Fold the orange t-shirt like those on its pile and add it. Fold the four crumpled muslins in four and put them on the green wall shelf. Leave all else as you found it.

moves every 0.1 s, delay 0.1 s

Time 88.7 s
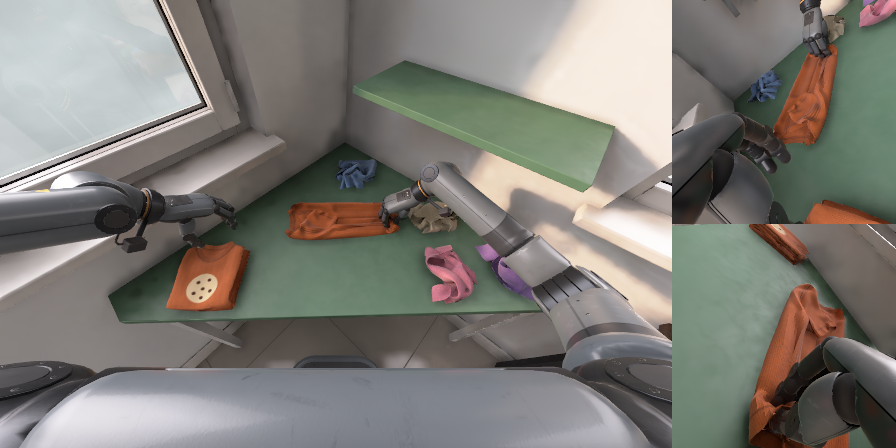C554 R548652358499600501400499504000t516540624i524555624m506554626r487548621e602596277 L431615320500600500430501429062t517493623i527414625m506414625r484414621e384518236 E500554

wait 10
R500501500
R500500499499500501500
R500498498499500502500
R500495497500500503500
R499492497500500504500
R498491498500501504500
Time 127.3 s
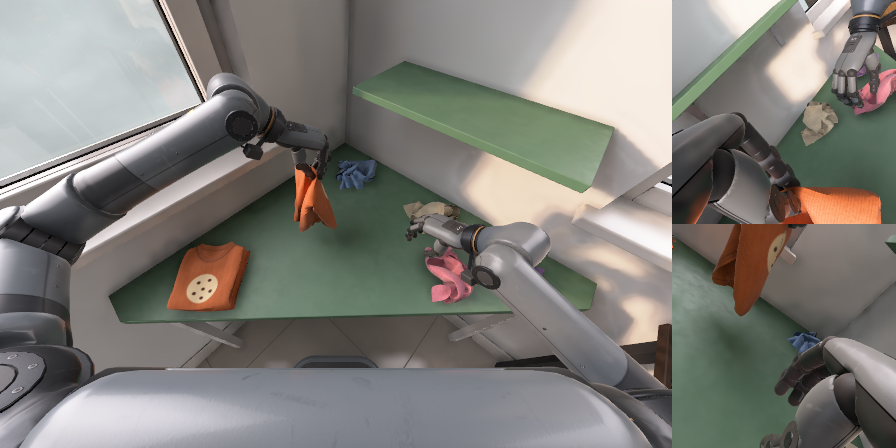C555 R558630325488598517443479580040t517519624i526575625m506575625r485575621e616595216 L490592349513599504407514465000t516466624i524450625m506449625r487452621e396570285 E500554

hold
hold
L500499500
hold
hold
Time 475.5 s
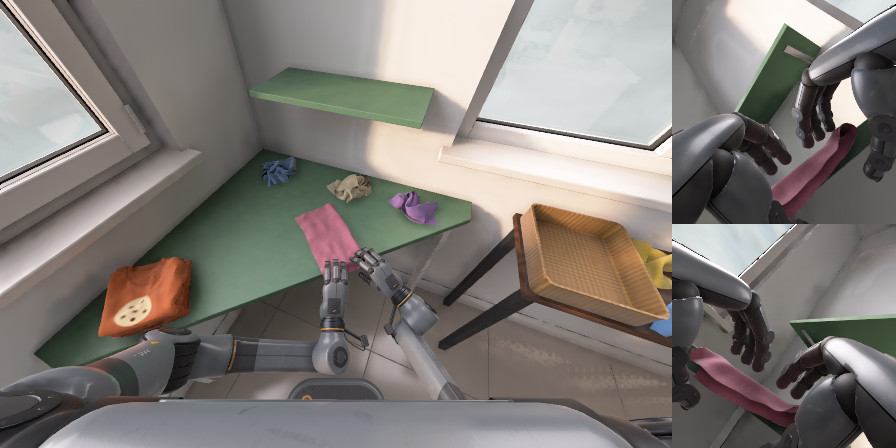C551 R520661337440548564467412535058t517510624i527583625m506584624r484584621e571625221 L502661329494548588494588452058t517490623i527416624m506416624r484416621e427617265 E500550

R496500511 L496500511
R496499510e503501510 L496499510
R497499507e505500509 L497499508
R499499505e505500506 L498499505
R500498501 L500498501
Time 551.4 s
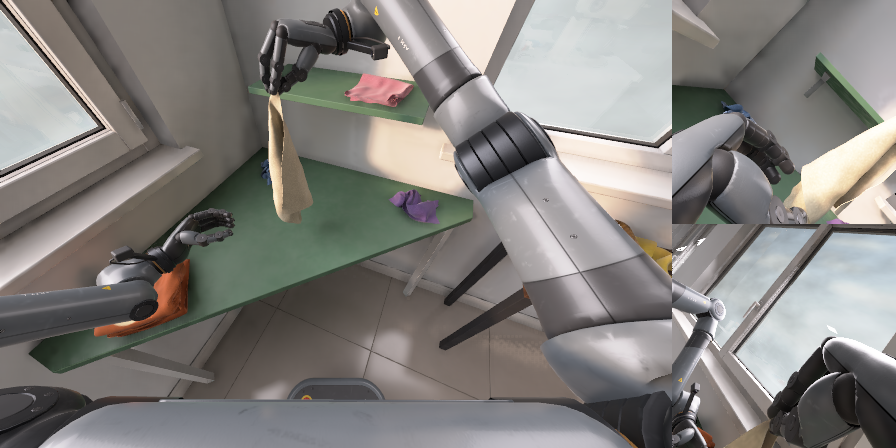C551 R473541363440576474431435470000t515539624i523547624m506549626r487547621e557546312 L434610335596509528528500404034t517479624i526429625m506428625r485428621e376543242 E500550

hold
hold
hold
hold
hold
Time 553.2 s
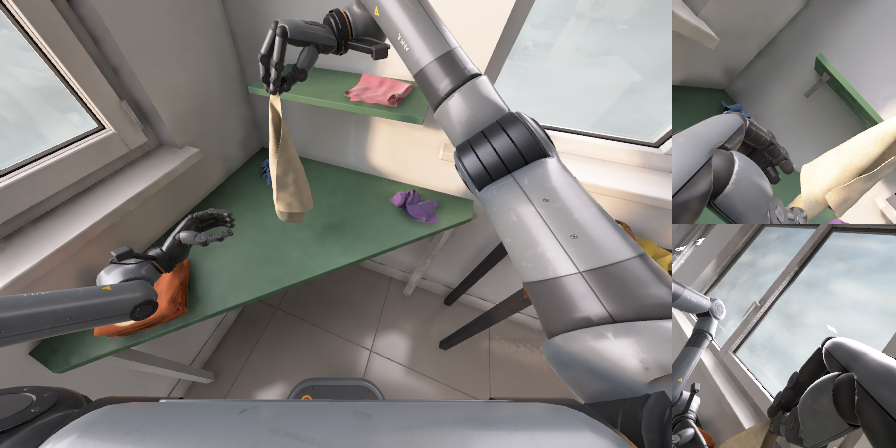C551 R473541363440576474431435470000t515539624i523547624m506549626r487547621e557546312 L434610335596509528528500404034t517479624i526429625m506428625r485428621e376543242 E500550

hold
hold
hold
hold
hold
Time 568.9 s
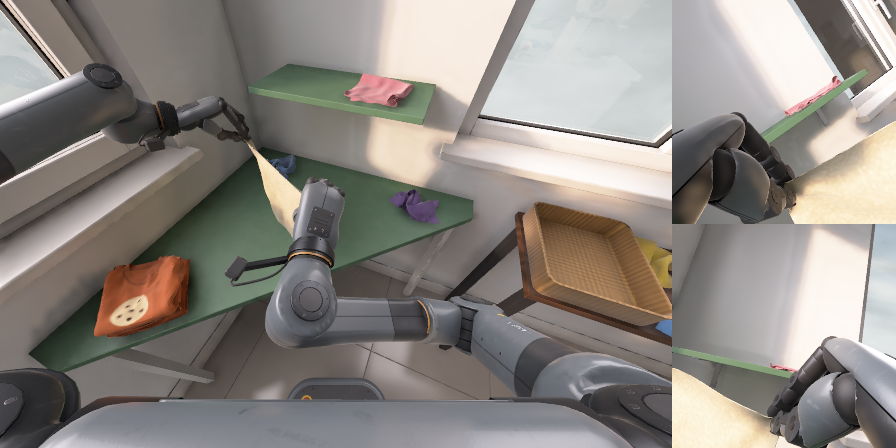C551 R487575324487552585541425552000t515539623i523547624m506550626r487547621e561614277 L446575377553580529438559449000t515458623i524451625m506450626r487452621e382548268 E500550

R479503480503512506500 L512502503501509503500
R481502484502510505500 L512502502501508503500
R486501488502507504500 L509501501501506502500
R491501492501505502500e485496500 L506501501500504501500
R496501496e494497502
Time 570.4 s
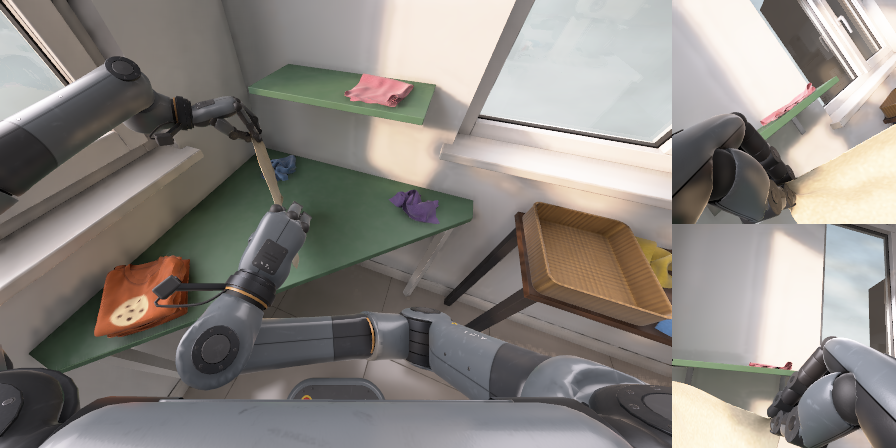C551 R478576315498547588556427540000t515539623i523547624m506550626r487547621e544614274 L451576378553582523430557458000t514458623i524451625m506450626r487452621e386552275 E500550

hold
hold
R502502500 L502503500501500501500
R504506500 L504507500
R506511501e510508490 L506511501
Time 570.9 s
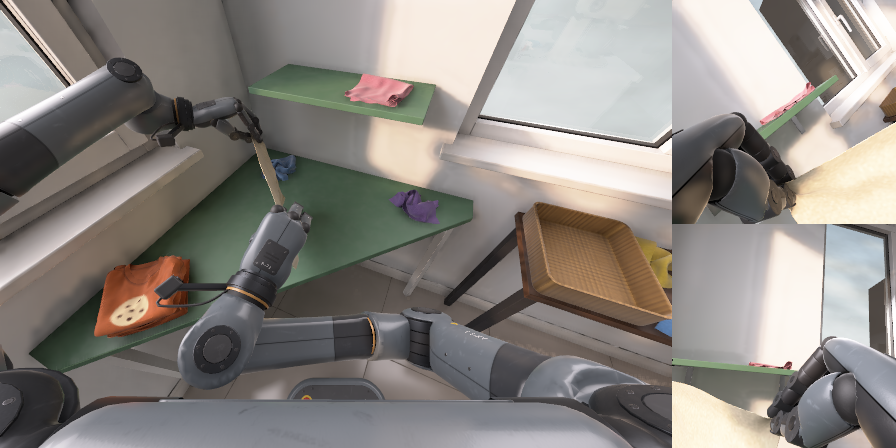C551 R479578316498547588556427540000t515539623i523547624m506550626r487547621e545615274 L452577378552582524429557459000t514458623i524451625m506450626r487452621e386552275 E500550

R508515502501500501500e512513482 L508515501501499501500
R510517503e514514479 L511519501502499501500
R512519504e516513478 L513520502
R513519505e517512477 L514520503501499500500
R514519505e518510478 L514519504
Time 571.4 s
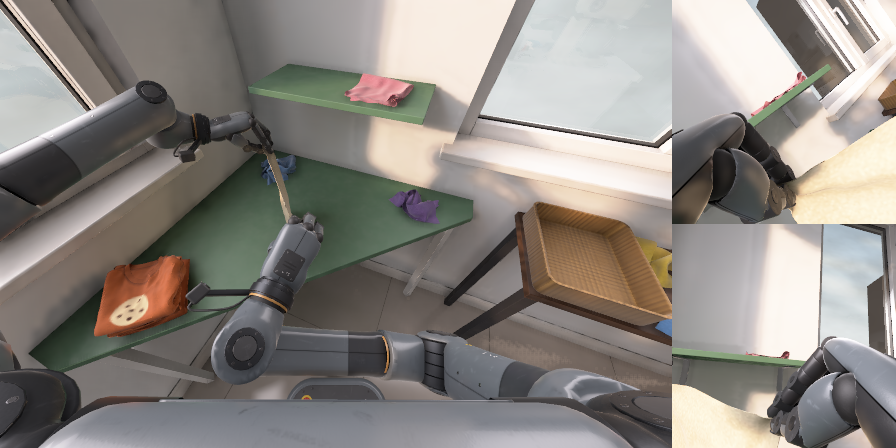C551 R484587318497547588556427540000t515539623i523547624m506550626r487547621e553621263 L458587380551582526429557458000t514458623i524451625m506450626r487452621e387556277 E500550

R514518505500499499500e519506485 L515518504500499500500
R515518506500499498500 L515518504
R516517507500500498500 L516518505500499500500
R516517507499501498500 L517517507500499499500
R517517507499501497500e518502489 L517516508500499499500
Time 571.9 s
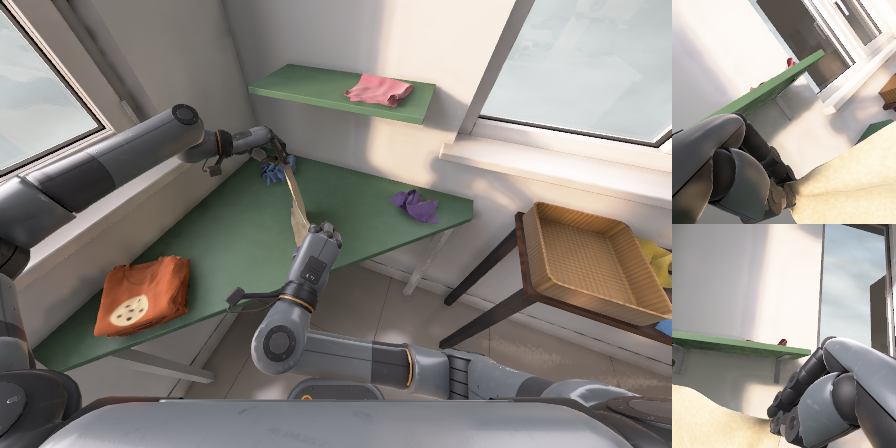C551 R492597321498547588554426541000t515539623i523547624m506550626r487547621e564623258 L466596383551582527431558457000t514458623i524451625m506450626r487452621e390561281 E500550

R517516507499500497500e518503483 L517517507499499499500
R517515507500500497500e519501486 L518515507500498499500
R518515507500500497500 L518515507500498499500
R518516507499500497500 L518516508
R518516508499500497500 L518516509500499499500
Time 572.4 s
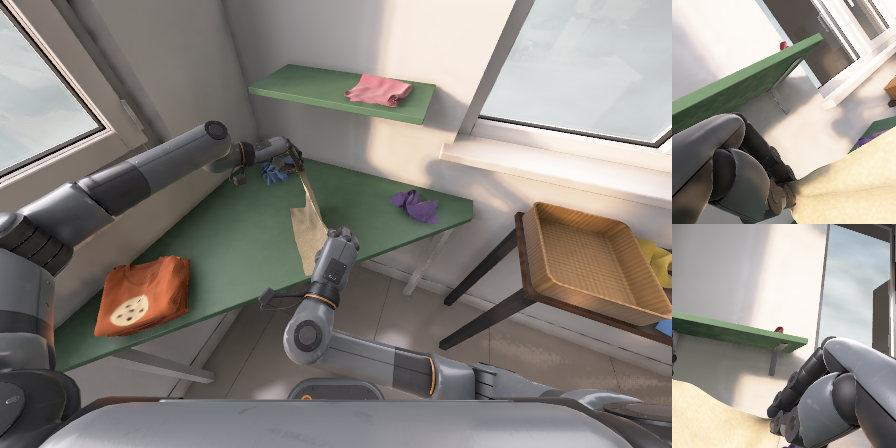C551 R502606326501548587549424542000t515539623i523547624m506550626r487547621e574623252 L475606387552581527433559455000t514458623i524451625m506450626r487452621e396567287 E500550

R518516508500500497500 L518515508500499498500
R517515507500500497500 L517515507499498499500
R517515507499500497500 L518515507500498499500e513505510
R517515507499500497500 L518515507500498499500
R518515508500499497500 L518515507
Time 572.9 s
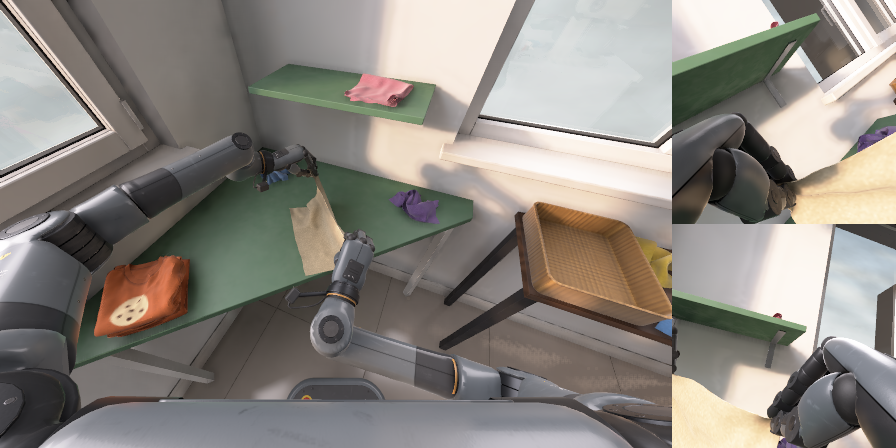C551 R512614330503549587545421543000t515539623i523547624m506550626r487547621e584621250 L485614391554580527436560452000t514458623i524451625m506450626r487452621e404571292 E500550

R518515508 L518514507500499499500
R518515507500500498500 L518514508500498498500
R518514507500500497500e515492500 L518515508499498498500
R518514507499500497500e516491501 L518515507499498498500
R518514508499500497500 L519514507499498498500
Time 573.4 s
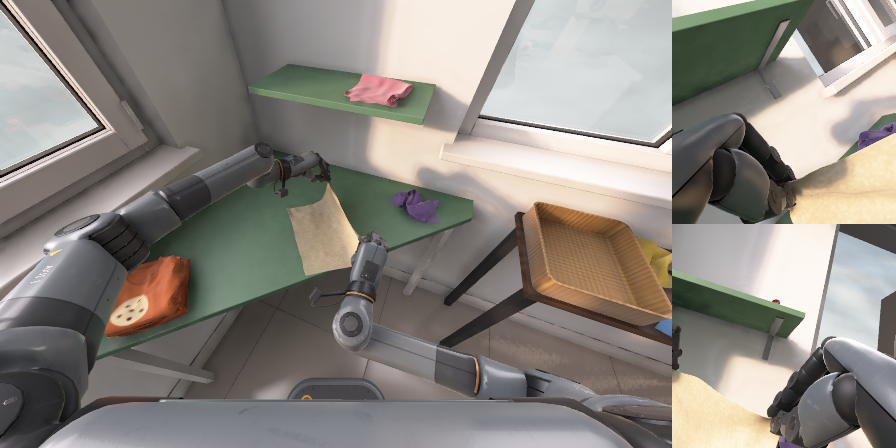C551 R522622334505549587540419543000t515539623i523547624m506550626r487547621e593617249 L495622396556578528439561449000t515458623i524451625m506450626r487452621e414577296 E500550

R518514508500500497500 L519514507
R518514507 L518513507500498499500
R516513506500500498500 L517512507500497498500
R514510506500500498500 L514511506
R511507505500500498500 L511508504499499499500
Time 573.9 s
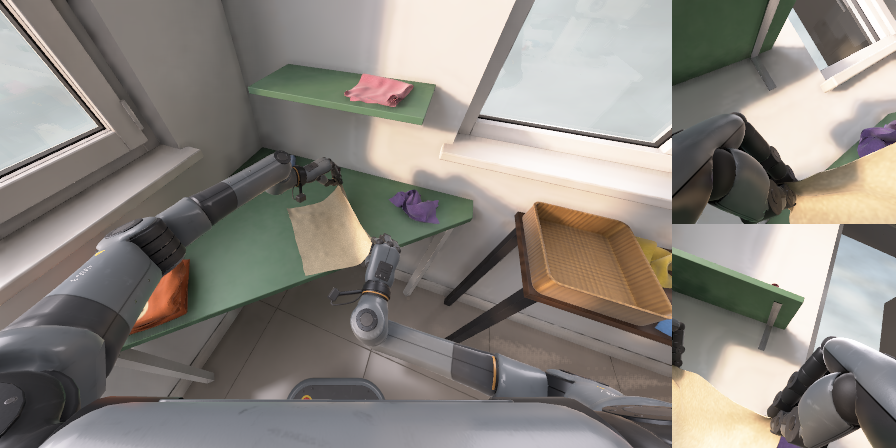C551 R531629338507549587537418543000t515539623i523547624m506550626r487547621e599614248 L504629400557577529443562447000t515458623i524451625m506451626r487452621e424583299 E500550

R508506503 L508505503499499499500
L504502502
R501500500
hold
hold
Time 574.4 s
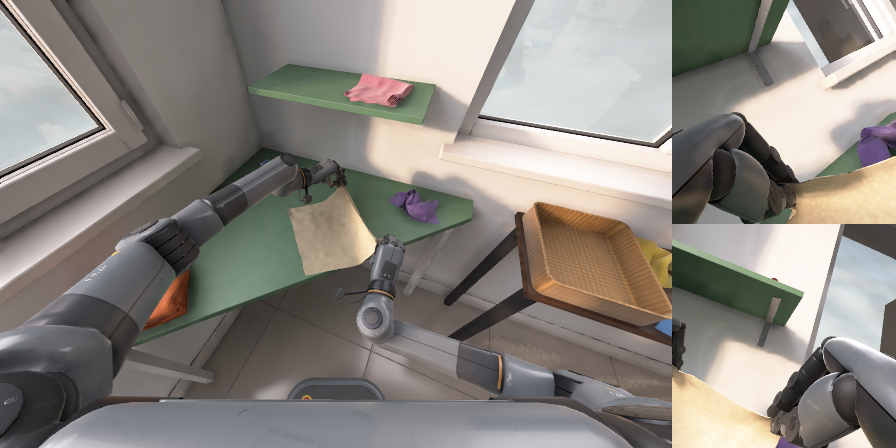C551 R533631339507549587536418543000t515539623i523547624m506550626r487547621e600613248 L506630400557577529444562446000t515458623i524451625m506451626r487452621e427584300 E500550

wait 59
R496499500499500500500 L498498501
R492497500 L495497502
R487495500498502500500 L492495503499501501500
R483494500497503501500 L489495503
R480494500496503501500 L487494503499502501500
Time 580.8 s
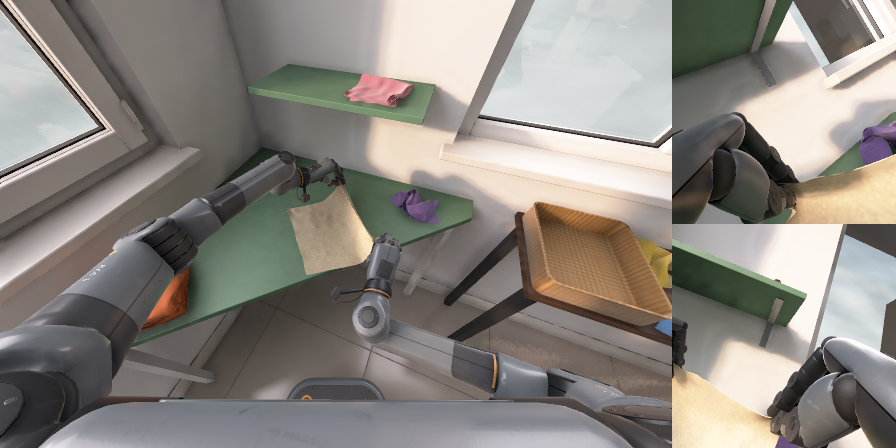C551 R529629339509551586537419545000t515539623i523547624m506550626r487547621e595616249 L504629401557577528443561446000t515458623i524451625m506451626r487452621e426582300 E500550

R478495499496503501500e478510508 L485495502499502501500e495493502
R478497499497503501500 L484496502
R478498499498503500500 L484498502500501501500
R478499499498502500500 L484500501499502501500
R479500498 L483500500
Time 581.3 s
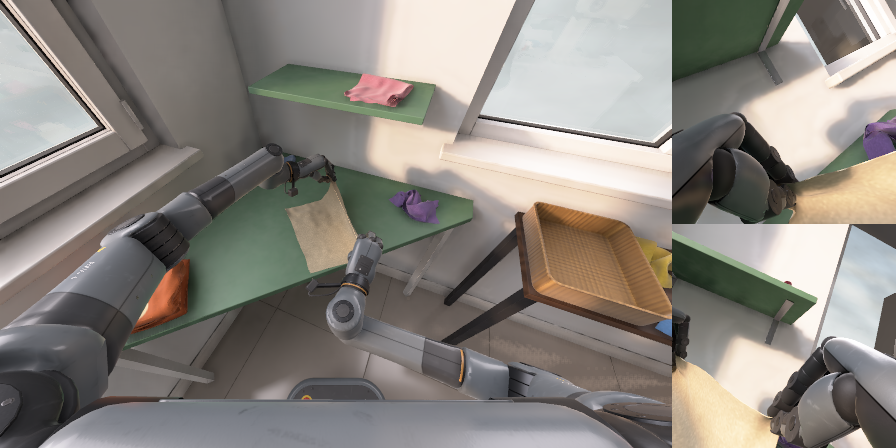C551 R517627339513556582541422547000t515539623i523547624m506550626r487547621e582621252 L496627402556579525440560447000t515458623i524451625m506451626r487452621e424580300 E500550

R480502497 L482502498500501500500
R480504496 L481504496501502500500
R480508494 L481507495
R481511492 L480511493501501500500
R482512492 L481512492
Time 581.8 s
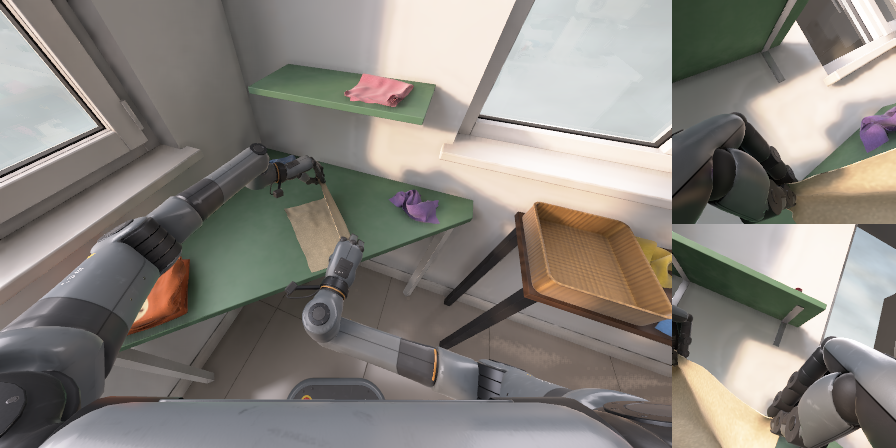C551 R506630336513556582541422547000t515539623i523547624m506550626r487547621e573623253 L486630400557579524438560449000t515458623i524451625m506450626r487452621e419583297 E500550

R482512492 L481513492501501500500e492504494
R483513493499500501500 L483513493501502500500
R484514494 L483514494
R484514494 L484515494501502500500
R484514494e486501502 L484515494
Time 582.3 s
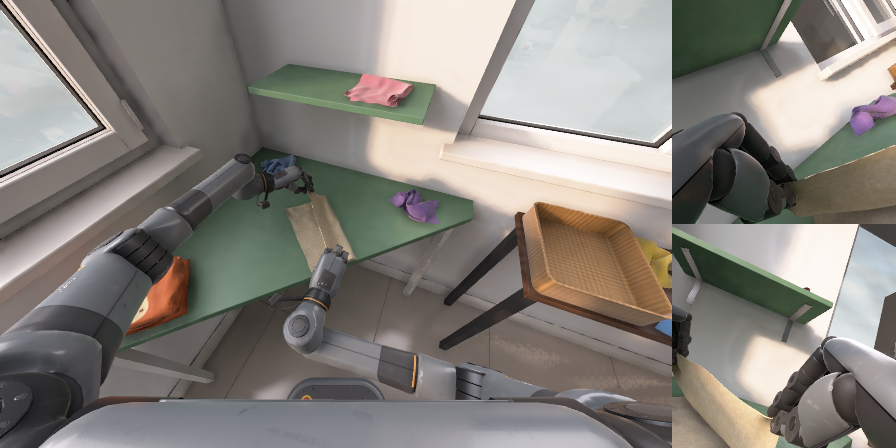C551 R497637333513557581542423548000t515539623i523547624m506550626r487547621e564625252 L476637396557578525437561451000t515458623i524451625m506450626r487452621e417586294 E500550

R484515494499500501500 L485515495501501499500
R485515495 L485515495501501499500
R485515494499500502500 L485516495
R485515494 L485514495
R486513495 L486512495
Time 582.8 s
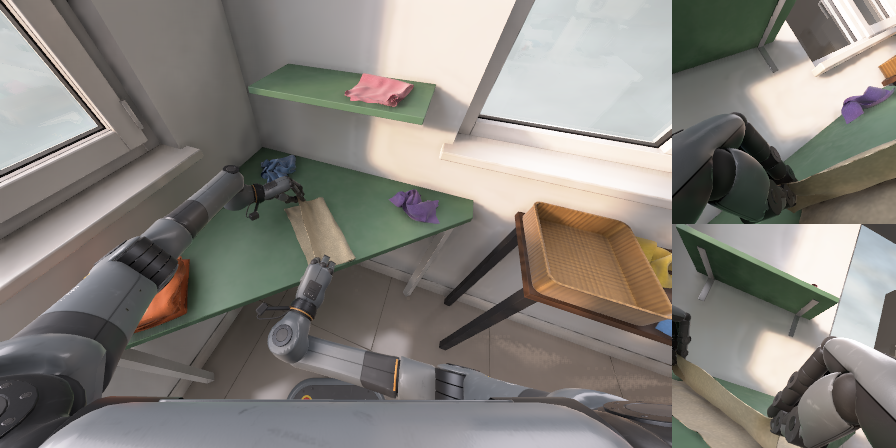C551 R488645329512558581543424548000t515539623i523547624m506550626r487547621e555625252 L467645394558577525437562454000t514458623i524451625m506450626r487452621e418589293 E500550

R487511495499499501500 L487511495
R490507496 L490508497
R493505497 L493505497
R497502499500500500500
hold
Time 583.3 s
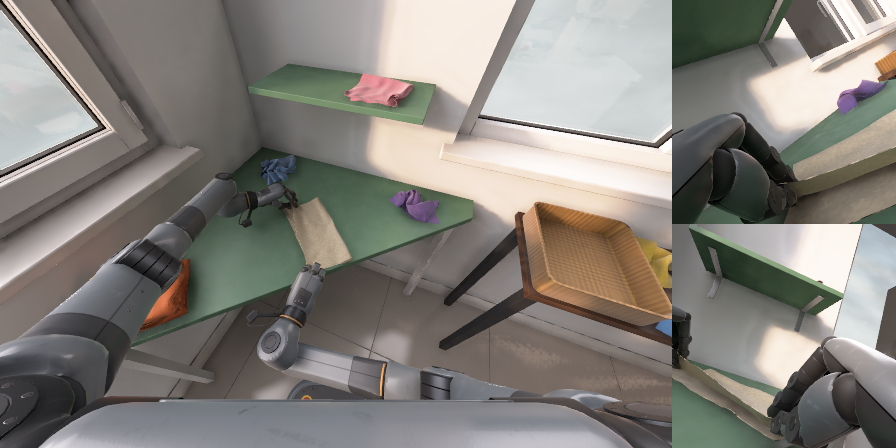C551 R483650327511558580544424549000t515539623i523547624m506550626r487547621e551625251 L462650391558578525437562454000t514458623i524451625m506450626r487452621e419590292 E500550

L500500500
hold
hold
L497499499
L494499498
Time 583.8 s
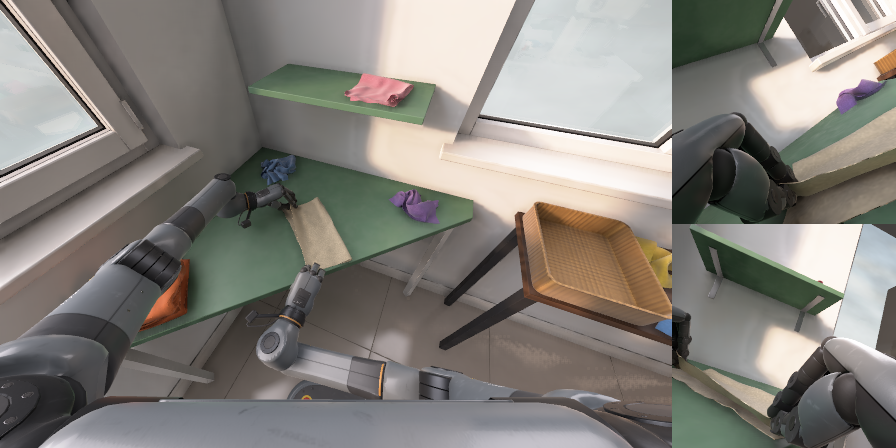C551 R483650328511558581544424549000t515539623i523547624m506550626r487547621e551625251 L461650391558578525437562454000t514458623i524451625m506450626r487452621e418590292 E500550

L493499498
L494499498
L493499497
L493499497
hold
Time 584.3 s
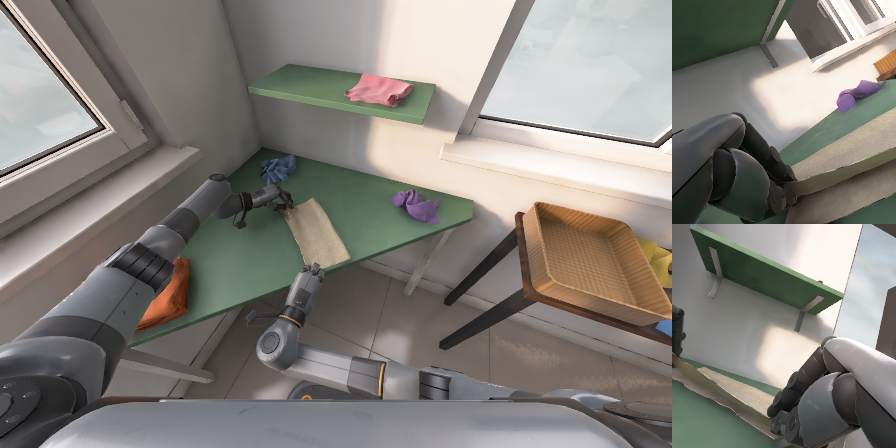C551 R483650328511558581544424549000t515539623i523547624m506550626r487547621e551625251 L457649390558578525437562454000t514458623i524451625m506450626r487452621e416590290 E500550

hold
hold
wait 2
Rt505524490i499489495m500493495r500504501 L500499500t505478490i499513494m500507496r500497501
R500498499t503502498i501509502m500511500r498517502 L500498500t503498498i501495501m500494499r499485502
R500497499t502480501i503528503m500524500r497529502 L500498500t501523501i502474502m500472500r497467502
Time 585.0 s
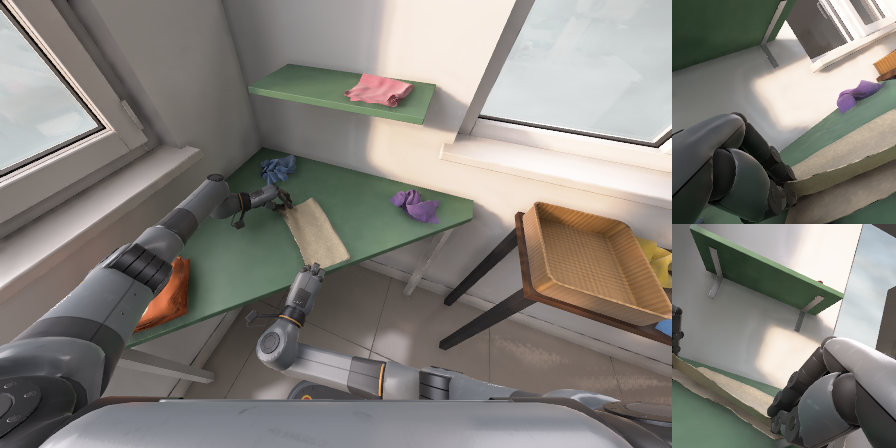C551 R483650327511558581544424549000t515540623i524549624m506552626r487552622e551625251 L457649390558578525437562454000t515458623i524450625m506449625r487448622e416590290 E500550

R500497499t502472501i503531501m500530499r497528500 L500498500t503528502i503471501m500471500r497466500
R500497499t501470501i502525499r498516499 L500497500t502533500i502475499m500478499r498479498
R500497499t500482499i501515498m500513498r499508498 L499497500t501518499i501485498m500487498
R499499499t499483499i501507499m500505499r499506498 L498499499m500494499
R498499498t499485499 L497499499t499507500
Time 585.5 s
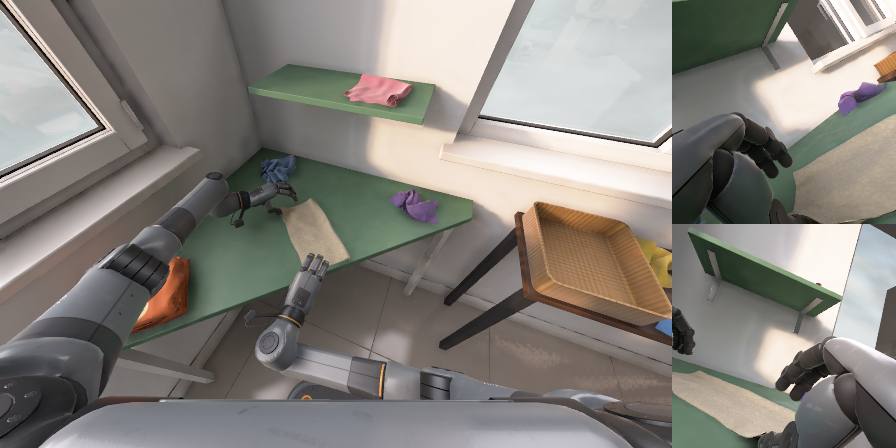C551 R482648327511558581544424549050t518517623i527583625m506583624r484581621e551625251 L457647390558578525437562454054t517488623i527417625m506417624r484416621e414590290 E500550

R498499497t498485500 L496499499t499506500i500499500
R498498496t498486500r500501500 L496498498e494496499
R497497495t498487500 L496497498t499505500e494496499
R495497495t498488499 L495496498
R494496494 L494495497t500499500
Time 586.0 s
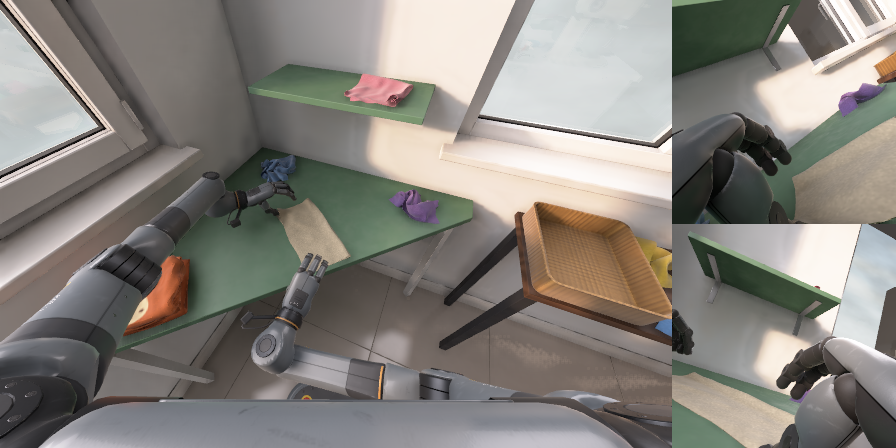C551 R481646325511558581544424549060t517507623i527584625m506584624r484584621e550625250 L455646389558578525437562454061t516494623i527416625m506417624r484416621e411589289 E500550

R495495493 L494494497t500497500
R496494493t499497500 L494494497
R498495494t500506501 L494494496t500498500
R501496494t501509501 L494492492500499500500
R503496494500499499500t501508501 L495490487501497500500
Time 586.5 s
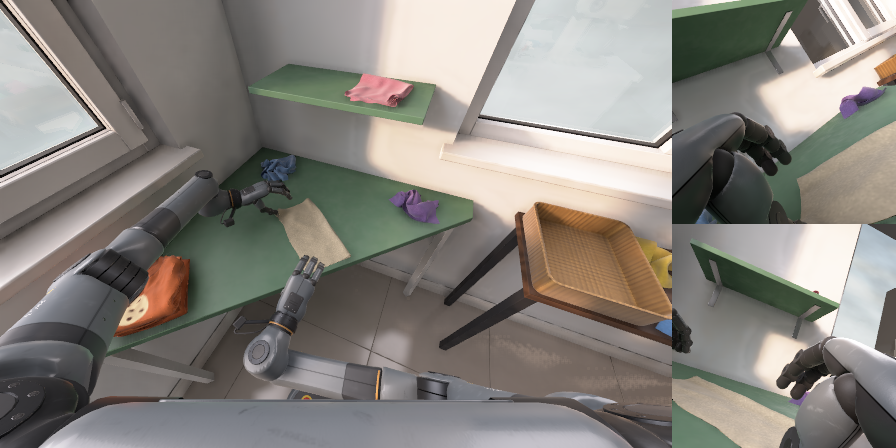C551 R480643321511558581544425549062t516505623i527584625m506584624r484584621e550625249 L451642386557578526437562453058t517491623i527416625m506417624r484416621e406588284 E500550

R503496494500497498500 L498489478502494499500e469504465
R504496493500495498500 L501486471503491499500e466503456
R506497493501494497500 L503486466503490499500
R506498494501494497500 L506487464503489499500
R506499495500493497500 L509490463504489499500e477497456
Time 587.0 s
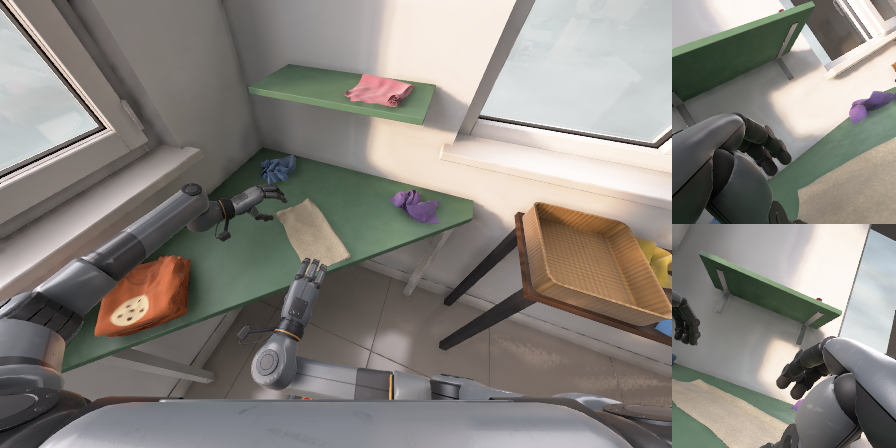C551 R482642318506557582535422552058t517510624i527584625m506584624r484584621e558626249 L452636371552576538446564446058t517491623i527416625m506417624r484416621e389587263 E500550

R507499495501492497500 L511492464504489499500e483497460
R510499495501492497500 L514495465504489499500e487495466
R514499497501491497500 L517497465504490499500e491495471
R518500499501489496500 L520498465505490499500e494499474
R522501501502487496500 L523499464506489499500e498504474
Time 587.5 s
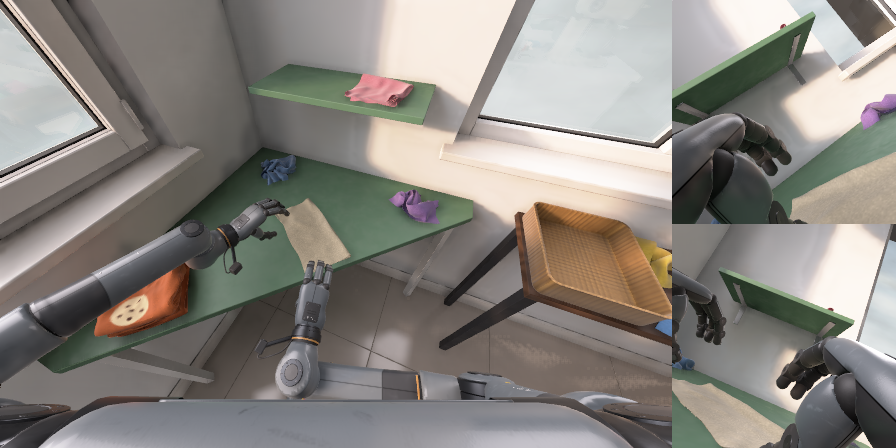C551 R488641316496556582521420556058t517510624i527584625m506584624r484584621e573624250 L460633353544572554458569442058t517491623i527416625m506417624r484416621e382584245 E500550

R525501502503485497500 L525500463506488500500e502510474
R528500503503485497500 L527499462506488500500e507517474
R528499504502485497500 L528500464505488499500e513526471
R527500504503484497500 L528500465506488499500e520533466
R525500504503484497500 L527500467506488500500e526534464
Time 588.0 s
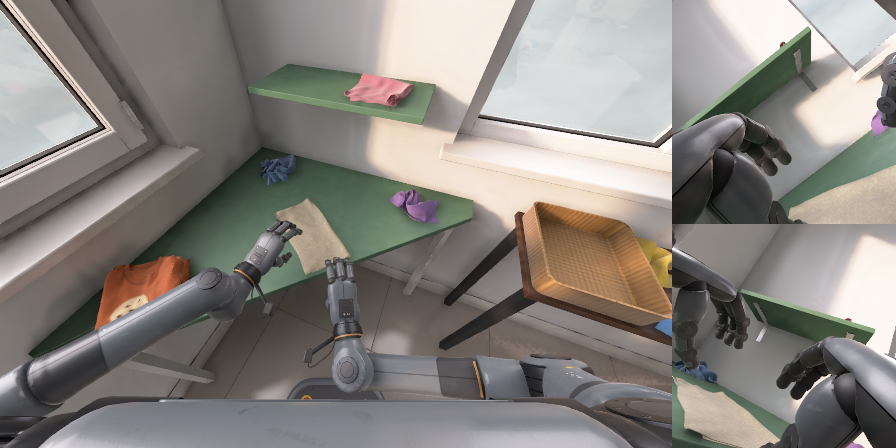C551 R501641318476554581500417555058t517510624i527584625m506584624r484584621e599611256 L473632333530565570472576441058t517491623i527416625m506417624r484416621e387595229 E500550

R522500504503485497500 L526501470506488501500
R518503504504485497500 L527506472506488500500
R516506503505484497500 L527512474506487500500
R515509503505484497500 L527519476507487501500
R515513504504485497500e511476516 L528523478507487501500
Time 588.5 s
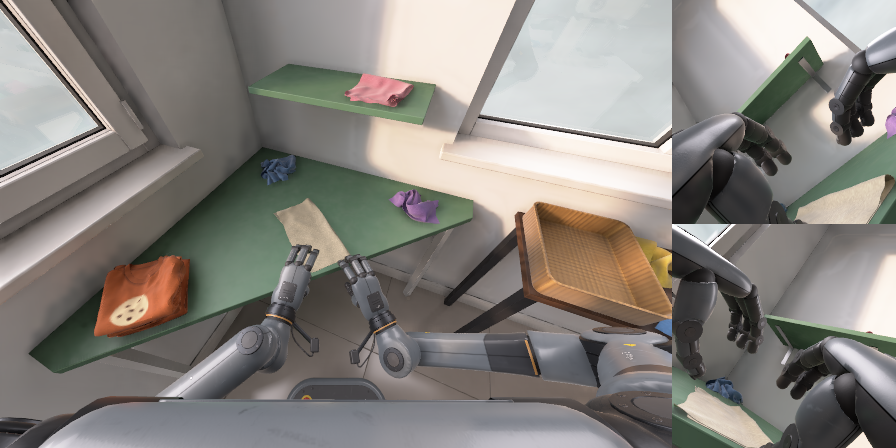C551 R511643320456550575479413545058t517510624i527584625m506584624r484584621e612595263 L486637319510557582485582445058t517491623i527416625m506417624r484416621e409612211 E500550

R512515504503486498500 L524524483506489501500
R508515503502488498500 L518524489505492500500
R503514503502491499500 L511522495504494500500
R500513504501494500500 L505519500503496500500
R498512506501495500500 L503518503502497500500
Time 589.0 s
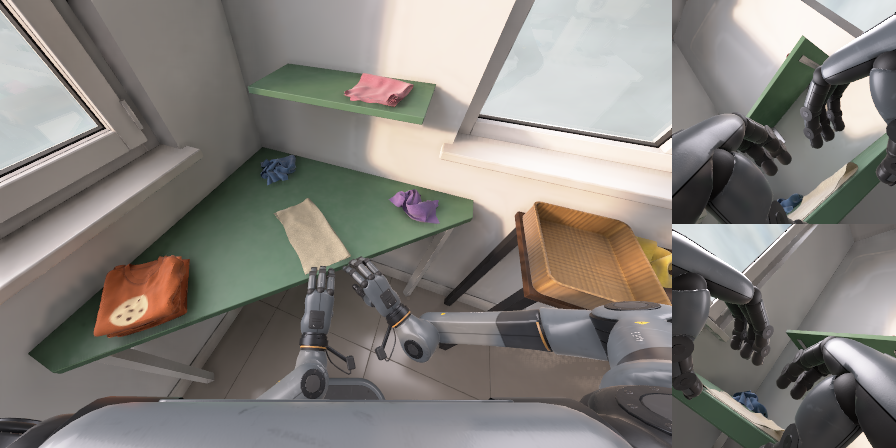C551 R515651322444548567469412537058t517510624i527584625m506584624r484584621e613590269 L494649314497549587493587451058t517491623i527416625m506417624r484416621e423619210 E500550

R497512509500496500500 L501518505501498501500
R496513511500498500500 L499517508501498501500
R495513511500498500500 L498515510
R497508507 L498509507
hold
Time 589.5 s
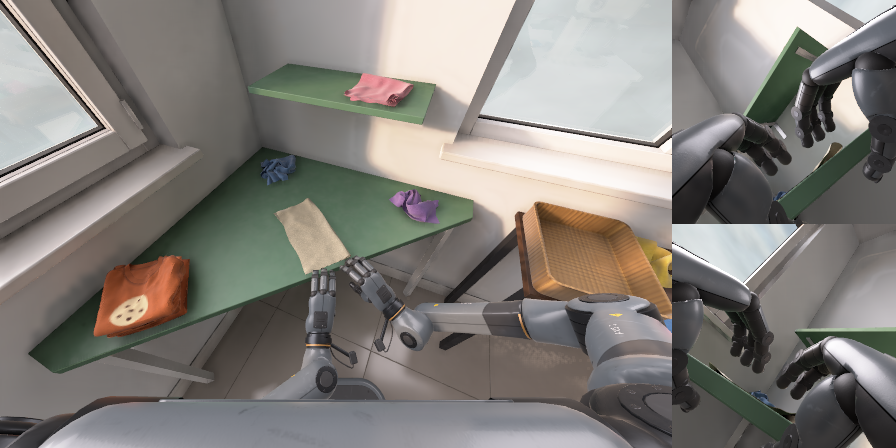C551 R513657326440547565467412534058t517510624i527584625m506584624r484584621e608593273 L494657318494548588493588452058t517491623i527416625m506417624r484416621e427622215 E500550

hold
hold
R497500504t500497500i500503500m500503500r500503500 L496500504t500502500i500498500m500497500r500497500
R493501508t500492500i501507500m500508500r499508500 L492501508t500507500i501493500m500492500r499492500e496499506
R492501510t500493500 L491501510500499499500e495499507
